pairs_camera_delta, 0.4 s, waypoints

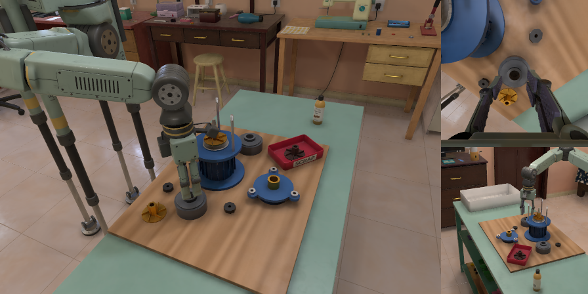R -78 85 705, 6 81 59, 36 53 -77, 48. Base. Camera 572, -6 -81 -58

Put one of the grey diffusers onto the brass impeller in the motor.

position x=+2 y=+19 z=+15 rotation rx=-0.1 ry=+0.2 rz=-0.3 | base forward=+0 left=+0 turn_left=+0.0
